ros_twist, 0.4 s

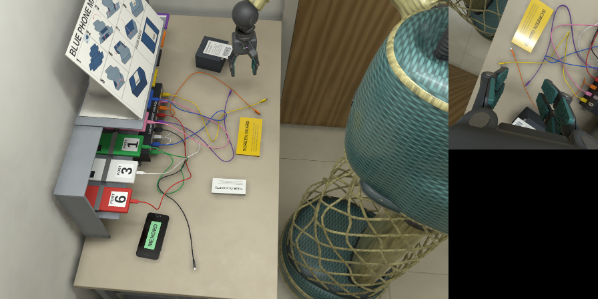R 609 -119 201, -5 8 -100, 85 53 0, 66. Base. Camera 183 882 1396, 24 -47 -85, -89 -45 0

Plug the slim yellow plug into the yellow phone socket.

twist: {linear: {x: -0.019, y: -0.012, z: 0.001}, angular: {x: 0.00, y: 0.01, z: 1.24}}
gripper: {position: 0.066}
cmd_vel: {linear: {x: 0.000, y: 0.000}, angular: {z: 0.000}}
